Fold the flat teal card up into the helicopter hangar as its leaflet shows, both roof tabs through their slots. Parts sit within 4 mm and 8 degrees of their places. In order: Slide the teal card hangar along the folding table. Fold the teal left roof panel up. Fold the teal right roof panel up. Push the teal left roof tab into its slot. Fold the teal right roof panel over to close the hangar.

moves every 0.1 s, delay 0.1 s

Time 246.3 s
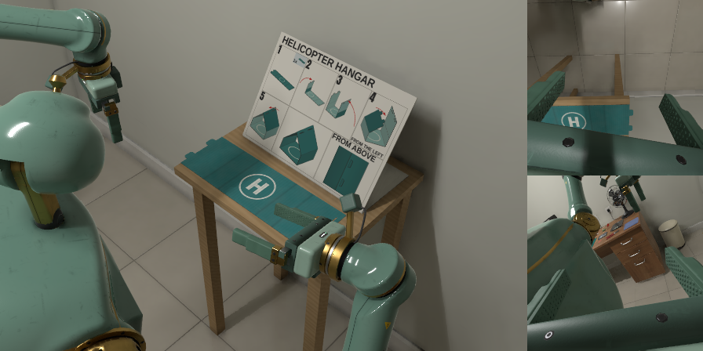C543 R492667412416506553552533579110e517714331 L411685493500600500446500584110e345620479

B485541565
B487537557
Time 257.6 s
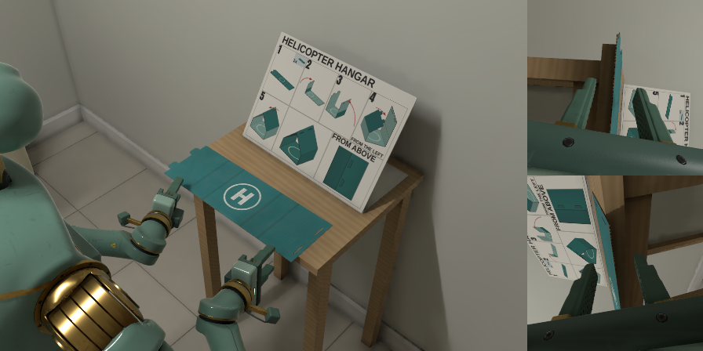C543 R502748457548518586497598481044e493723340 L446747511523509597518402504044e361745471

R503499519516501497487 L506501511504499484487
R503500514510500498500 L503501509502500491500
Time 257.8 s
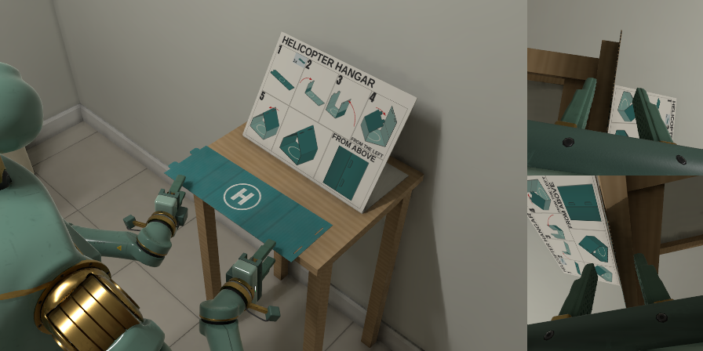C543 R503748463549503587499600496044e488730345 L449747514523501597503400501030e364744471

R503500509 L501500506501500497500
R502499504501500500500 L500499503e501498505
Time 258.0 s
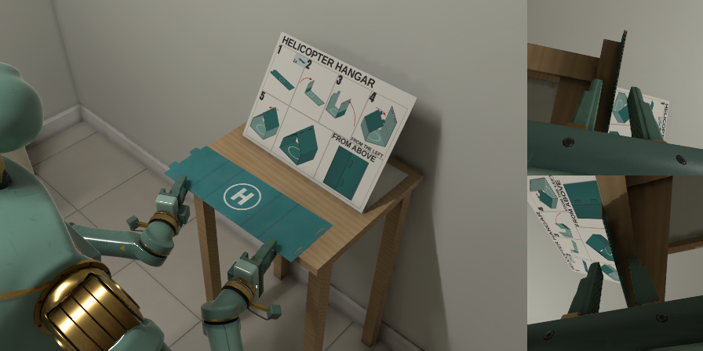C543 R504748465549500587500600500031e487731347 L449747516523500597500400500031e364744471

hold
hold
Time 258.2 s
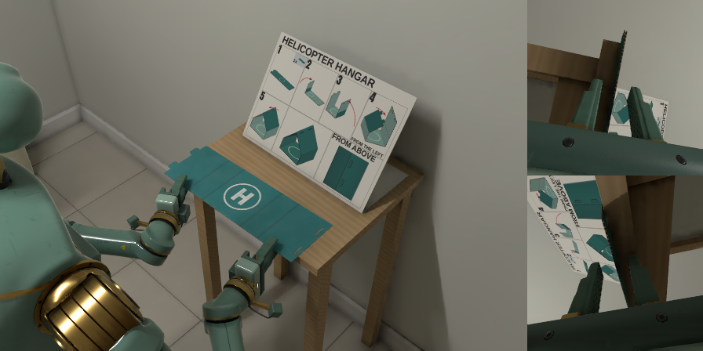C543 R504748465549500587500600500031e487731347 L449747516523500597500400500031e364744472

R500499500500500500469 L500500500500500500469
hold
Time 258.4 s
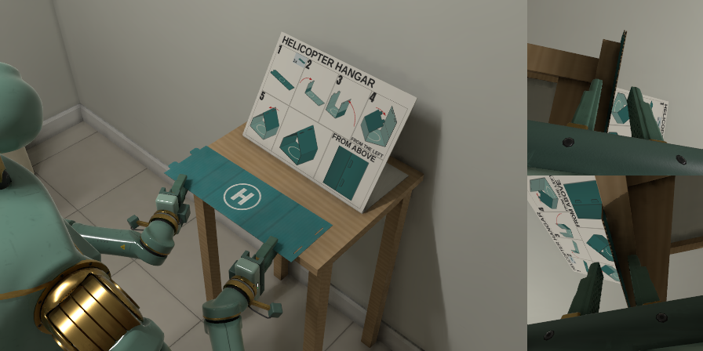C543 R504748465549500587500600500001e487731347 L449747516523500597500400500017e364744472

hold
hold
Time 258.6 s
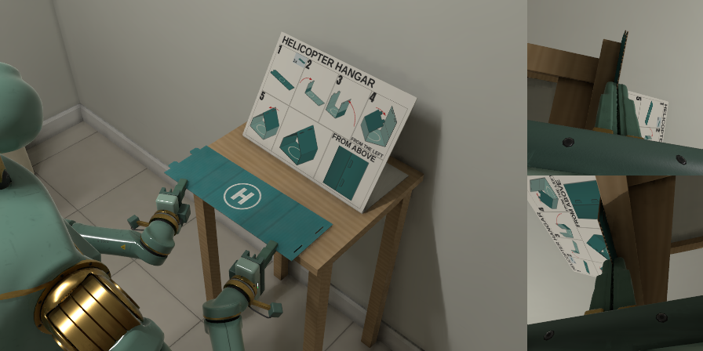C543 R504748465549500587500600500000e487731347 L449747516523500597500400500001e364744472

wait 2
L499496499503500504500
L500493499506500508500
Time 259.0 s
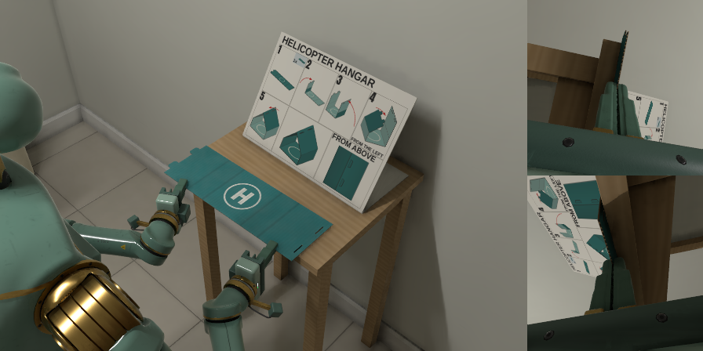C543 R504748465549500587500600500000e487731347 L449747516523500597499400500000e364744472

L501489499509500510500
L501487499511500512500
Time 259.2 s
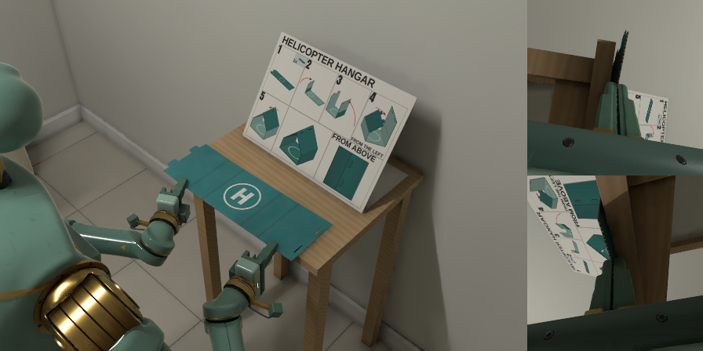C543 R504748465549500587500600500000e487731347 L449746516523497597505400495000e364743473

R499500500 L502486498512500514500
L503486497513500514500
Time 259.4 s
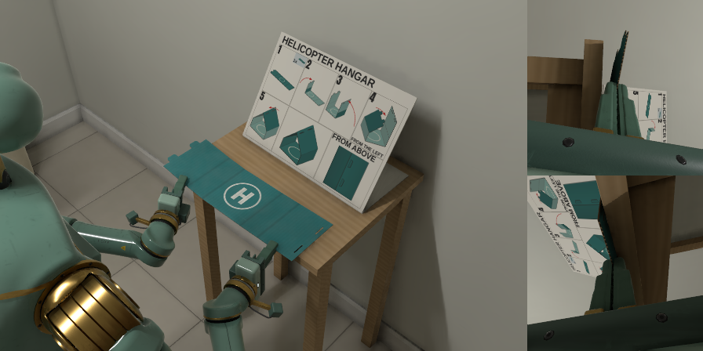C543 R504748465549500587500600500000e487731347 L449743516523490597514402487000e365743475

L504487497513500514500
L505487496512500514500
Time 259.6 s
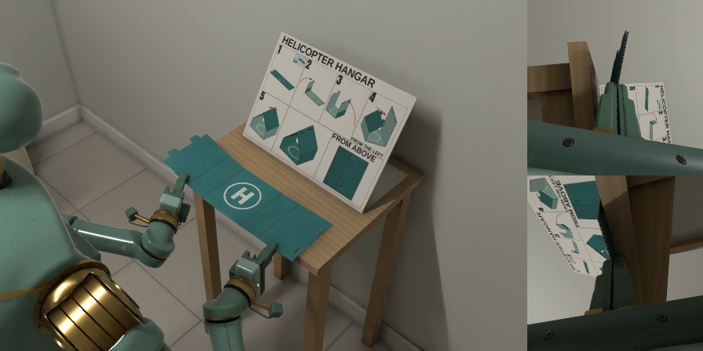C543 R504748465549500587500600500000e487731347 L450740515525482595526407475000e365741478

L505488495512500514500e503494513
L506488495513500514500
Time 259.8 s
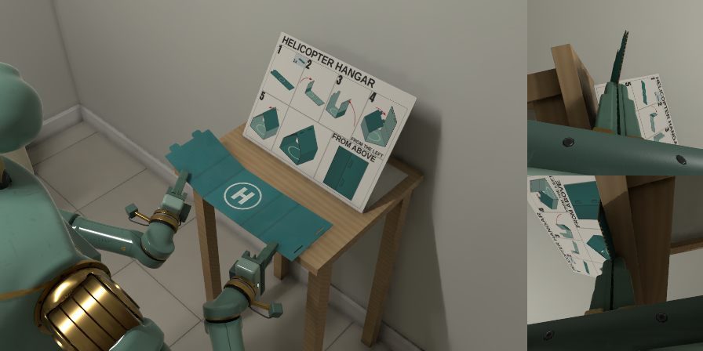C543 R504748465550500587500600500000e487731347 L451737514527476593536413467000e366740480

L506489495512500514500
R499499500 L506489494512500514500
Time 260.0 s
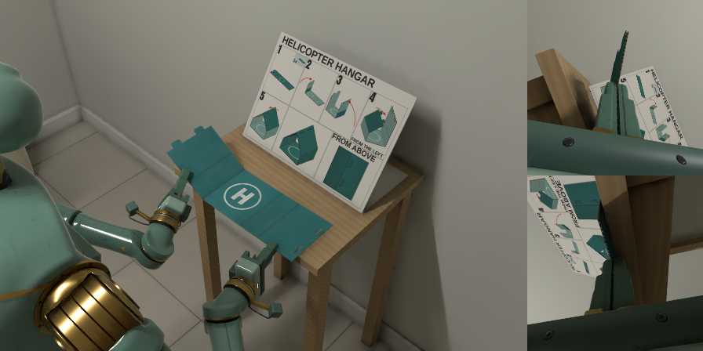C543 R504748465550500587500600500000e487732347 L452735513530469590544421458000e366739483

R499495500497499496500 L507490493513500514500
R499492500494499493500 L508492493512500514500
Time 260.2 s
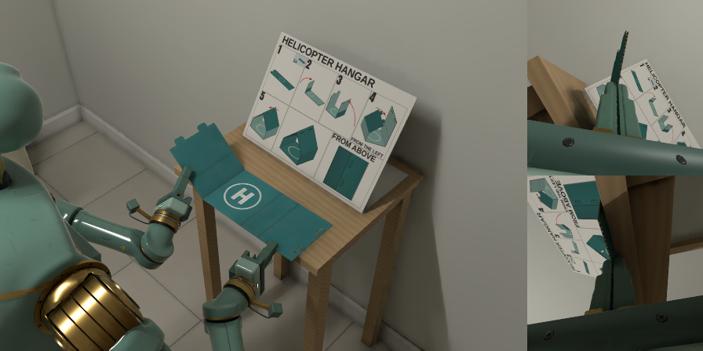C543 R504748465550500587500600500000e487731347 L453733512533466588550428453000e366738484

R499488501491500490500 L508492494512500514500
R498485501489500487500 L508494493512500514500
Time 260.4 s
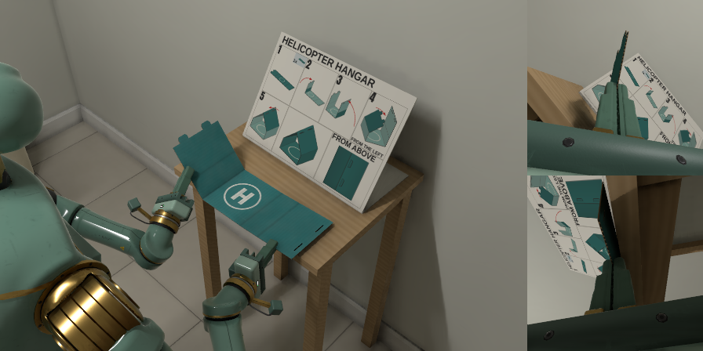C543 R504746465550502587506600494000e489730347 L455731510537460584559441445001e367736487

R497484502488499486500 L509495492512500514500
R496484503487499486500 L509495492512500514500
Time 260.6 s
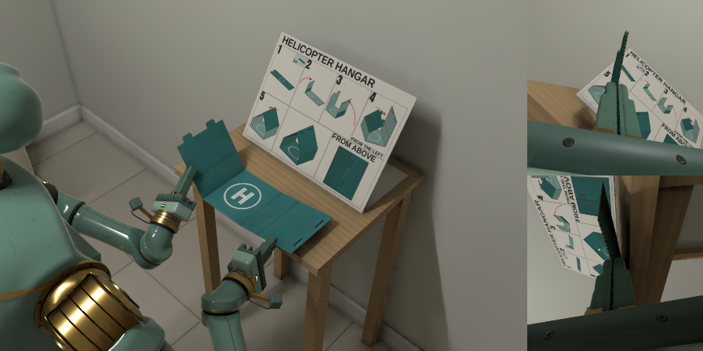C543 R504744465550504586514598487000e490729348 L456730509540457581563450441001e367735488

R495484504487499486500 L510496492512501514500e504489513
R495485505488499486500 L510498492512500514500e505489513
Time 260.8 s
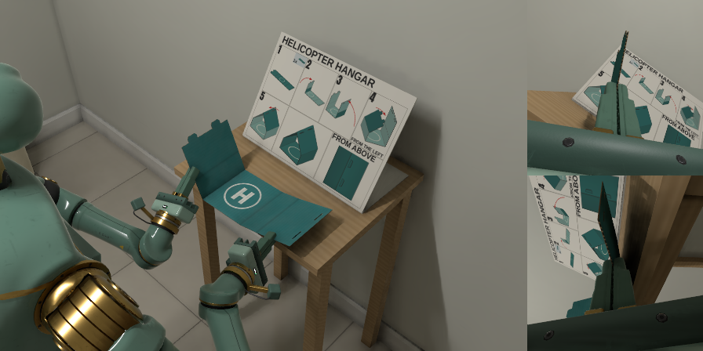C543 R503740466551508586524594477000e493727349 L458729507545453576568462437001e368734490

R494486506488499486500 L510499492512500515500
R493487506487499487500e510492514 L510499492511500515500
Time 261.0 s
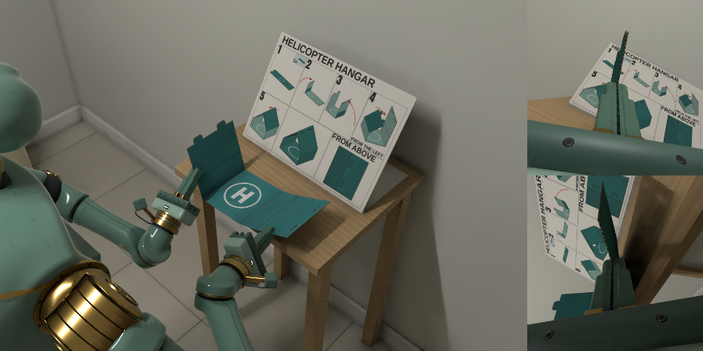C543 R502736467552511585536587467000e495725352 L461728505551450570571479433001e370731494

R492487507487499487500 L509500493509500512500
R492488507488499486500 L506500495506500509500
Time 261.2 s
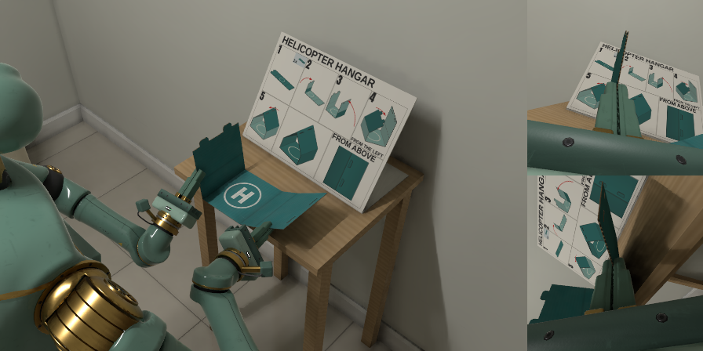C543 R500733468553514583545579458000e497723355 L463728503556449565573492432001e371729496

R491489508488499486500 L504500498503500506500
R491489508487499487500
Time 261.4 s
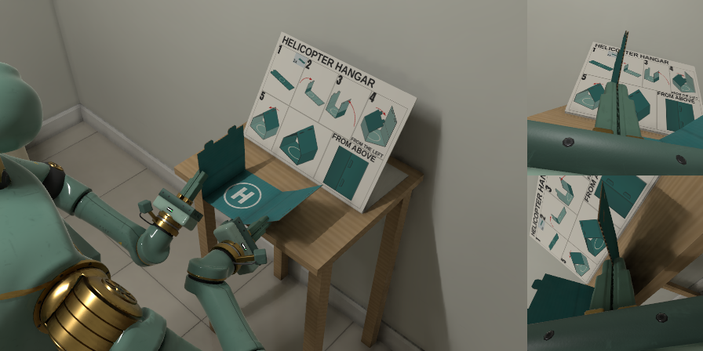C543 R499731470555516582553570452000e498723359 L464728502559449563573500431001e371728497

R490491509488500487500
R489492509488500486500
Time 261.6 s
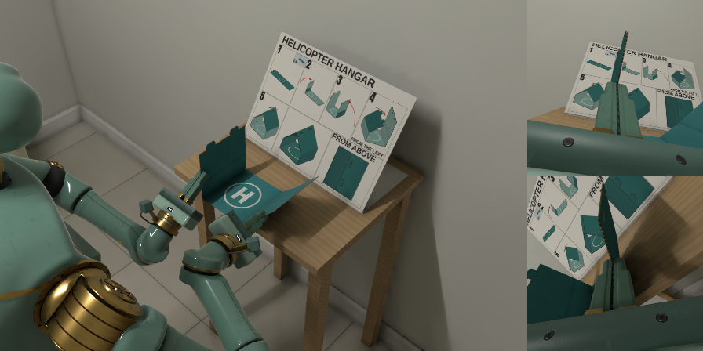C543 R497729471556518581558562447000e498723361 L464728502559449562573501431001e371728497

R490493509488500486500
R489494509488499486500
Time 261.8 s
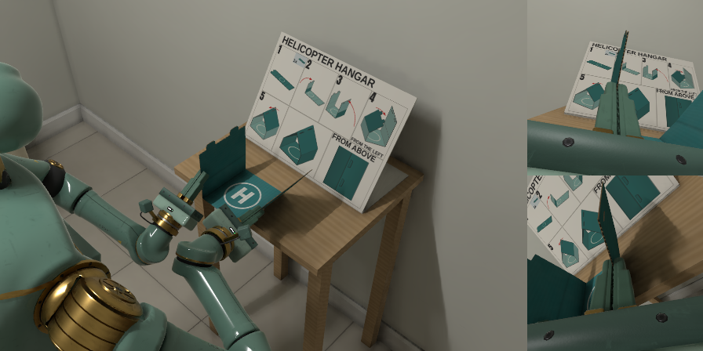C543 R495728473558520579563550441000e498724366 L464728502559449562573501431001e371728497

R489495509488499486500e498499523 L500500499501499503500
R488496510488500486500e496500524 L501500499504499507500
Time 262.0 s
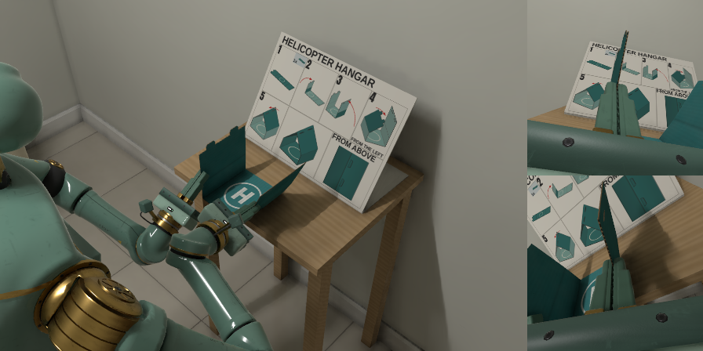C543 R492726476560521577569534437000e497724373 L464728502559449562573501431001e371728497

R488497511488500486500e493501524 L502500499507499510500
R488499510488500487500e492501522 L503500499509499512500
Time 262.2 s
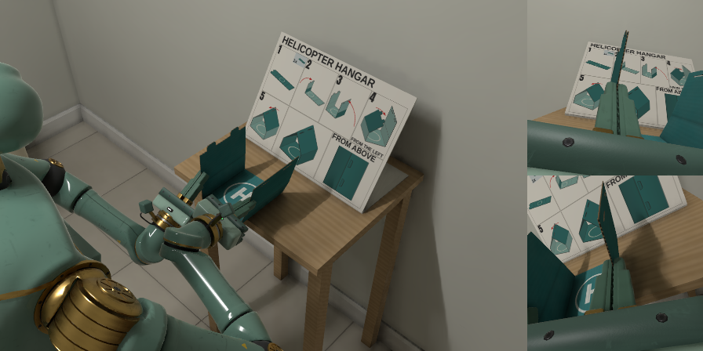C543 R491726477562522575572524434000e496724376 L464728502561449561573506432001e371727498

R490500508490500489500 L503500498510500513500
R492501506492500492500 L503500498510500513500
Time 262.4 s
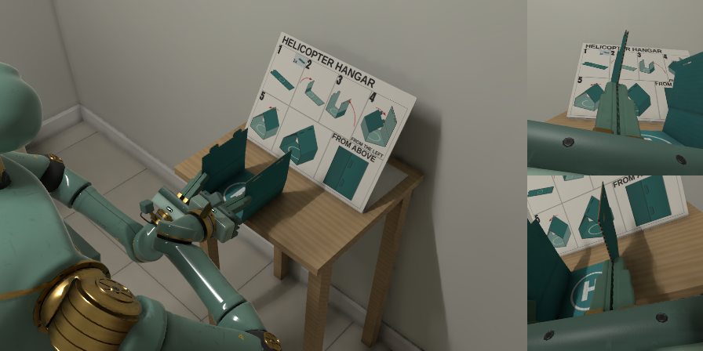C543 R488725480564522573573511433000e495724381 L465728501565450557572517433001e370725500

R495502504496500496500 L503501499510499512500
R498502501499499499500 L503501499510499512500
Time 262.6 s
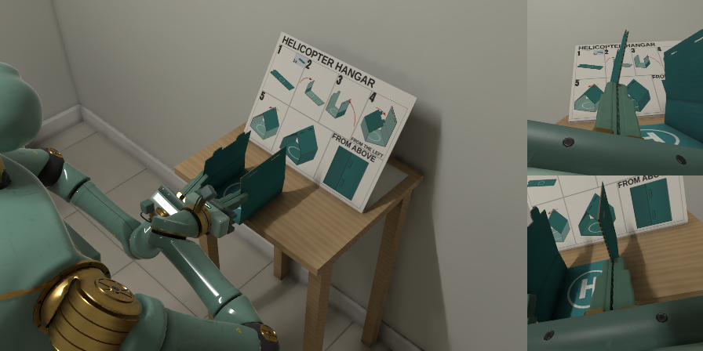C543 R487725481566522572573501432000e493724384 L465728501570451553570529434000e370722503

R499502500498499498500 L503500499510499513500
R498503501495500495500 L503501499510499513500
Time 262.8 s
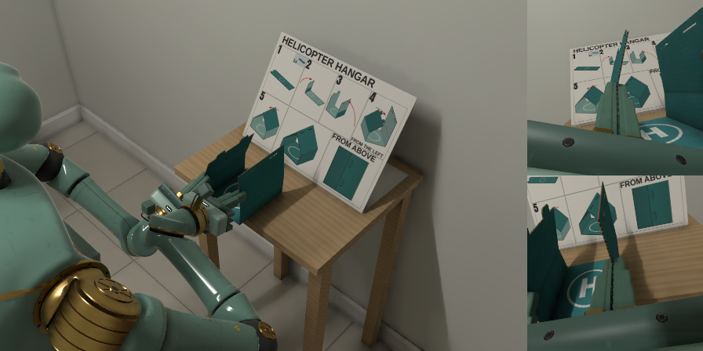C543 R486725482566522572574499432000e493724385 L466729500575454548566543438001e369719506

R496503502493500492500 L503501500510499513500
R496503503491500491500 L503501500510499513500e501484512
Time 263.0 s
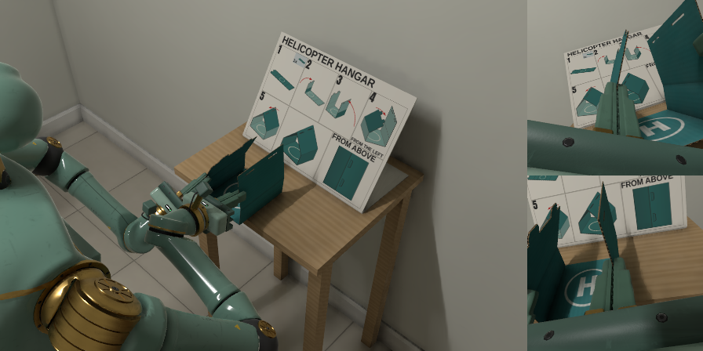C543 R486725482567522571573494432000e493724386 L466729499578456545563551441000e369718507

R496503503490500490500 L502501500509499511500
R496504503490500490500 L502501500506500508500
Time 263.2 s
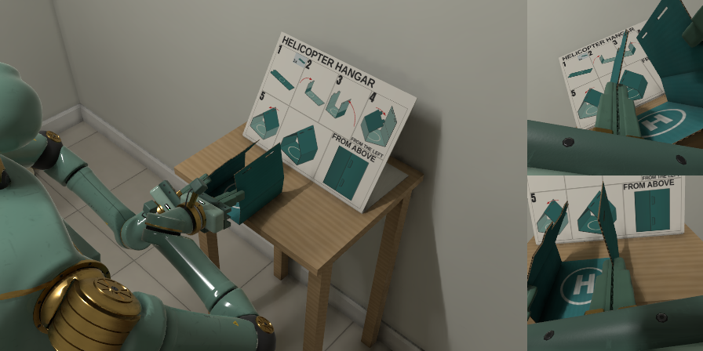C543 R485725483569522569573484433000e492724388 L466730499581460542558561446001e369714510

R496504503490500490500 L501500501503500504500
R496504503491500491500 L501499501501499502500
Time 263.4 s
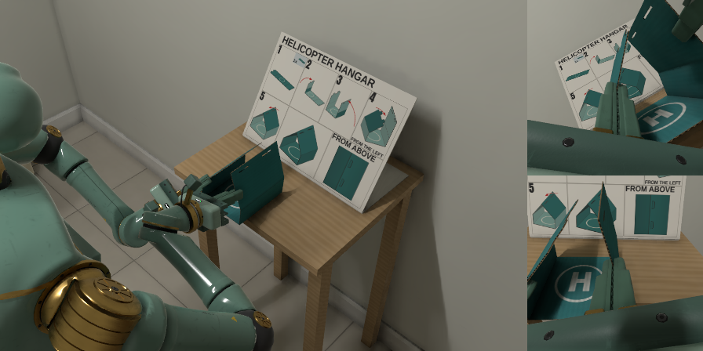C543 R484725484571521567570471435000e490724391 L467730499584463539553568449000e369712511

R497504503492499492500
R498503501494499494500
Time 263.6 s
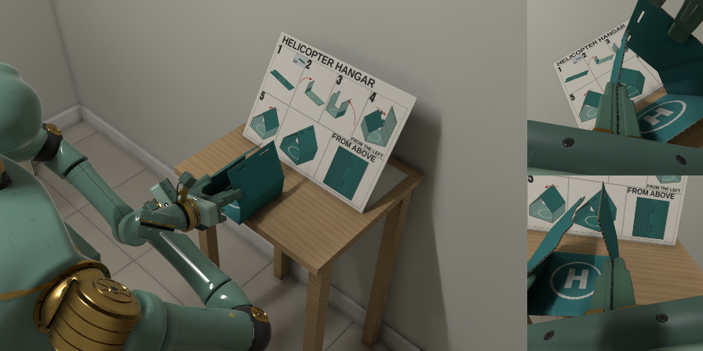C543 R483725484572520566568464436000e490724392 L467730499584463539553568450000e369712511

R499503500497500497500
R499502500
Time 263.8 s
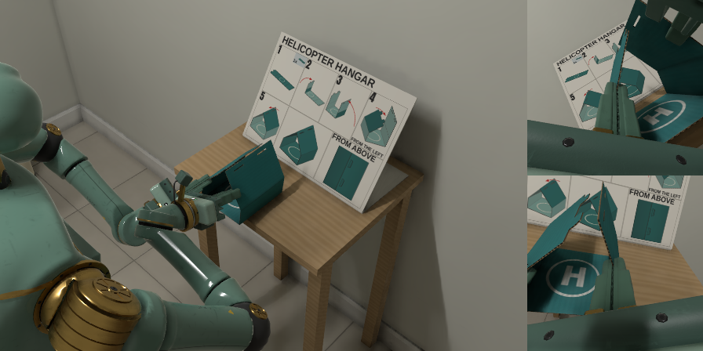C543 R483726485573520565566456439000e489723394 L467730499584463539553568450000e369712511

hold
R499502499500499501500
